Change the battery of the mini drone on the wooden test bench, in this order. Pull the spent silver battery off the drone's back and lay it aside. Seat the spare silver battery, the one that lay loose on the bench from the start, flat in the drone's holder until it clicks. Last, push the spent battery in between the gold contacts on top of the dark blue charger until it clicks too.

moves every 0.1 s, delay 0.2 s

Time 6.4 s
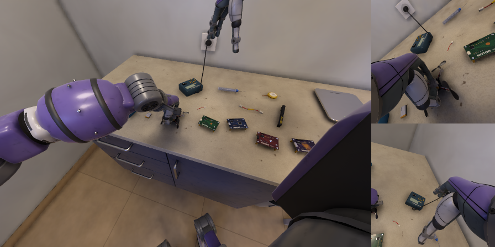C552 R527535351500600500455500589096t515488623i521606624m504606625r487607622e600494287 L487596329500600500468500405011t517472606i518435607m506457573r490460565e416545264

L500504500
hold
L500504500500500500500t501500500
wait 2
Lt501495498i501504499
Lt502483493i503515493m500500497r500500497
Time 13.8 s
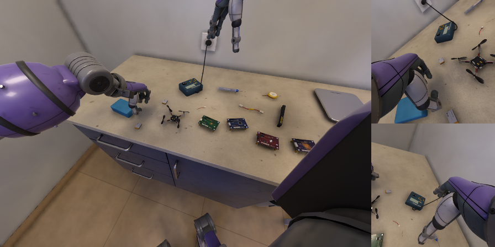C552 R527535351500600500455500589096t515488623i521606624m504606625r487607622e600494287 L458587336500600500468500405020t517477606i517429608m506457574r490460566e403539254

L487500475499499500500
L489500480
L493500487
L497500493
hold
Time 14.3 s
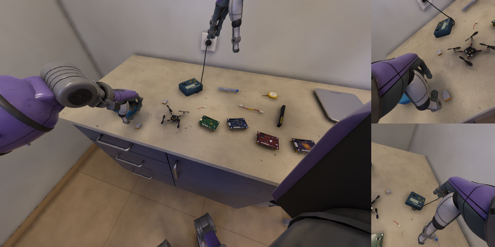C552 R527535351500600500455500589096t515488623i521606624m504606625r487607622e600494287 L452587325500600500470500405020t517477606i517429608m506457574r490460566e396540245

L500500500
hold
L500502500
L502511497500499499500
L504520495501498499500e500508497
L503522496
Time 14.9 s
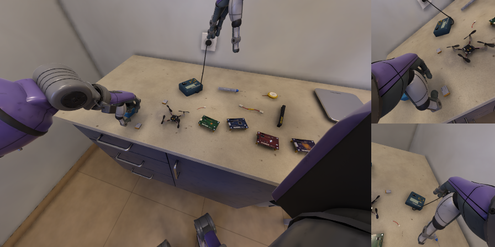C552 R527535351500600500455500589096t515488623i521606624m504606625r487607622e600494287 L451587323500600499470499405020t517477606i517429608m506457574r490460566e395540243

L502520498
L501515499
L500509499
L500506500
L500505500
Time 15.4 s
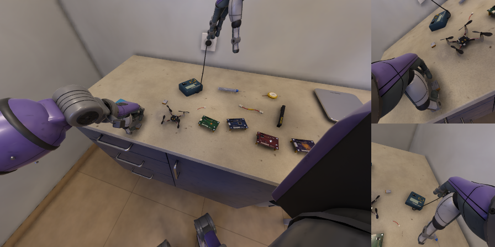C552 R527535351500600500455500589096t515488623i521606624m504606625r487607622e600494287 L453597322500600500471500404020t517477606i517429608m506457574r490460566e395545242

L500503500
hold
hold
Lt500497500i500503500
Lt500495500i500505500
Li500505500
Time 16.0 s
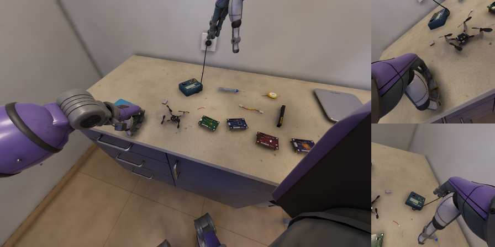C552 R527535351500600500455500589096t515488623i521606624m504606625r487607622e600494287 L453600322500600500471501404020t517477606i517429608m506457574r490460566e395546242

Lt501497500i501505500
Li501505500
Lt500501500i500501500
Lt500500499i500502499m500500499
Lt500497499i501503498m500500497r500500497
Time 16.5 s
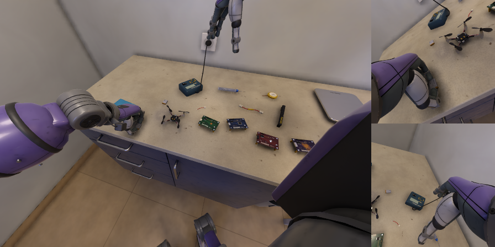C552 R527535351500600500455500589096t515488623i521606624m504606625r487607622e600494287 L453600322500600500471501404012t518473607i518436608m506457574r490460566e395546242

Lt500495498i501505497
L500498500m500500497r500500497
L500494500t500494498i500507498m500500497r500500497
L501483500i501507498m500500497
L503474501500500501500m500500497r500500497
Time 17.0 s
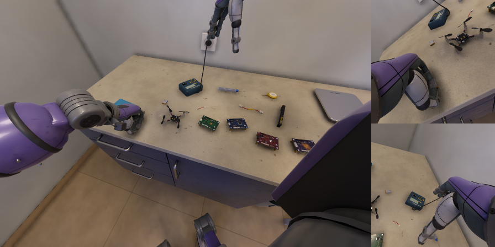C552 R527535351500600500455500589096t515488623i521606624m504606625r487607622e600494287 L453599322500600500471500404011t517472606i518436607m506457571r490460563e395546242

L516472505501500504500m500500497r500499497
L531477508502500506500e517485528
L542484512502500509500m500500497r500499497e527487537
L547492513503500511500e536491540
L549495513503500511500e541493539
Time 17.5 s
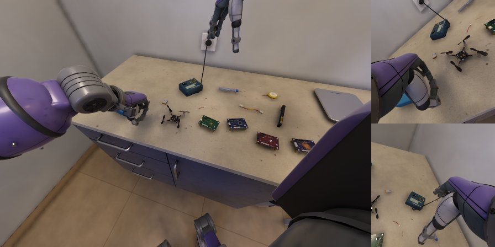C552 R527535351500600500455500589096t515488623i521606624m504606625r487607622e600494287 L461587324494600502471501404011t517472607i518436608m506457566r490459558e398540248

L545496512503500510500m500499498r500499499e540493533
L535497509503501507500e535496525
L523497506502501505500e523496515
L511499503
hold
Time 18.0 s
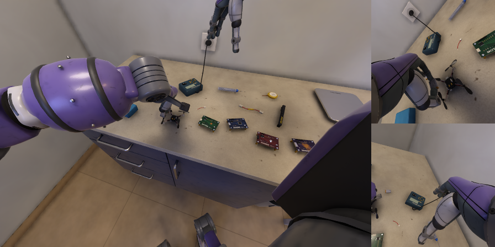C552 R527535351500600500455500589096t515488623i521606624m504606625r487607622e600494287 L483585330477597507471500404011t517471607i518436608m506456563r490457556e419536267

L500500500
hold
L500502499
L503511498
L505520498
L504522499
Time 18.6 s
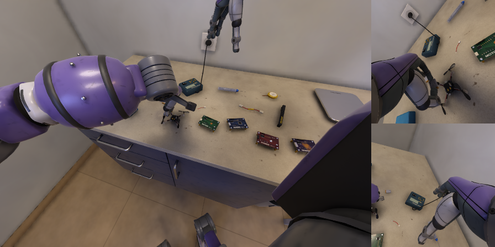C552 R527535351500600500455500589096t515488623i521606624m504606625r487607622e600494287 L485584330476597508470500404011t517471607i518436608m506455563r490457556e422535269

L502517499500499500500
L501511499
L500506500
L501502500
L502501499
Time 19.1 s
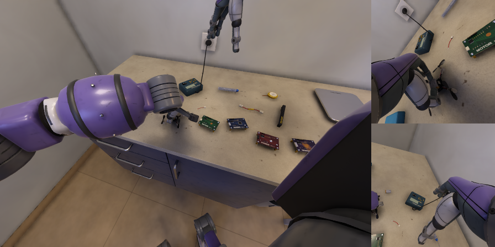C552 R527535351500600500455500589096t515488623i521606624m504606625r487607622e600494287 L487594330476597507471500404011t517471607i518436608m506455563r490457556e423541269

L502501499499500497500
L501500500498500494500
L499500501497500490500e490502494
L499501500496500487500
L499502500496500487500
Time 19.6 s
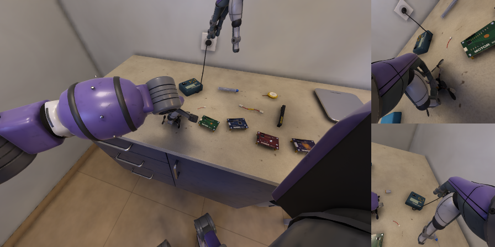C552 R527535351500600500455500589096t515488623i521606624m504606625r487607622e600494287 L488594329480598506471500404011t517471607i518436608m506455563r490457556e423542268

L499503500497500488500
L499502501
L500501500499500498500
L500501500500500499500
hold
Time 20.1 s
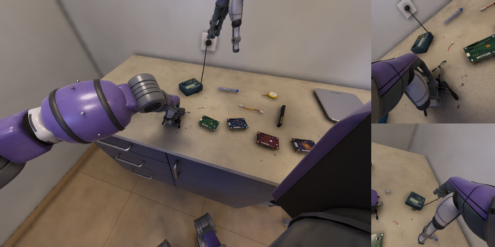C552 R527535351500600500455500589096t515488623i521606624m504606625r487607622e600494287 L488595329500600500471500404011t517471607i518436608m506455563r490457556e417546264

hold
Lt501496498i501506498
Lt500499499i500502499
Lt500501500i500499500
Lt500502500
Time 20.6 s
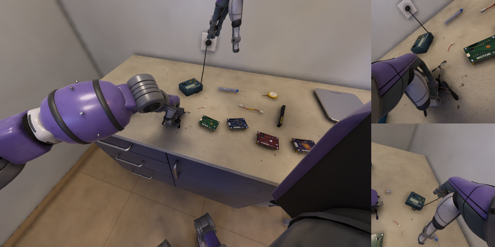C552 R527535351500600500455500589096t515488623i521606624m504606625r487607622e600494287 L488595329501600500471500404011t518471606i518436608m506455563r490457556e417546264

Lt499503500i500498500
Li500498500
Lt499503500i499497500
Lt500501500m500501504r500501504
L500499500m500502507r500501505
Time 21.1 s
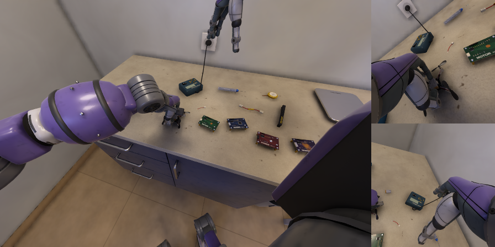C552 R527535351500600500455500589096t515488623i521606624m504606625r487607622e600494287 L488596329501600500471500404015t517474606i518433608m506455563r490457556e417546264

L500497500m500502507r500501505
L500495500i500500499m500500506r500501505
L500493500m500499504r500501505
L500492500m500499503
hold
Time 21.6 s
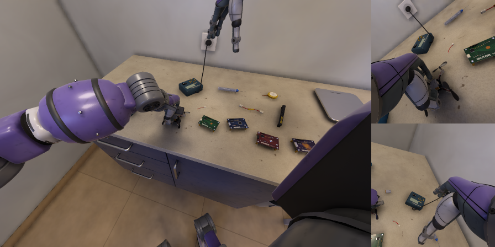C552 R527535351500600500455500589096t515488623i521606624m504606625r487607622e600494287 L488594329501600500471500404016t517475606i517431608m506457572r490459563e417546264

L500499500r500500501
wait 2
Lt501495500i501505500
hold
Li501505500
Lt500498500i500505500
